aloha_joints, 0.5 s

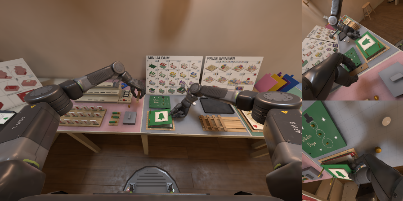R joints 80 37 -108 69 134 -71 82, 449 -123 57, -45 87 -22, 0 -25 -97, 0, tips 14 39 124, 24 54 125, 6 54 125, -10 43 56, -22 42 51. L joints 80 26 -85 62 114 -66 -64, 555 84 116, 0 -1 -100, 3 100 -1, 16, tips 15 -29 125, 24 -59 126, 7 -60 126, -10 -41 64, -22 -40 59. Torso joints 316. Base. Head 0 47. Camera 85 0 605, 66 0 -75, 0 -100 0
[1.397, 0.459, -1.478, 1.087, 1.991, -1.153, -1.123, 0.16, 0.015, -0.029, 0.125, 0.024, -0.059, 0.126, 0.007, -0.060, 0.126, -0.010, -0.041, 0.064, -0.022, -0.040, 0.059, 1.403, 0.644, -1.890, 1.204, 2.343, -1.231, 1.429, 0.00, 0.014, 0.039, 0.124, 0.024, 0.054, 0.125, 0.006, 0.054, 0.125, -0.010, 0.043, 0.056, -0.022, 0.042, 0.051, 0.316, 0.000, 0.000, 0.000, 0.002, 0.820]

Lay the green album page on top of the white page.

[1.397, 0.459, -1.478, 1.087, 1.991, -1.153, -1.123, 0.01, 0.015, -0.032, 0.124, 0.024, -0.058, 0.126, 0.007, -0.058, 0.125, -0.010, -0.041, 0.065, -0.022, -0.040, 0.059, 1.403, 0.645, -1.890, 1.204, 2.343, -1.230, 1.428, 0.07, 0.014, 0.037, 0.124, 0.024, 0.058, 0.125, 0.006, 0.058, 0.125, -0.010, 0.043, 0.056, -0.022, 0.042, 0.051, 0.316, 0.000, 0.000, 0.000, 0.001, 0.819]
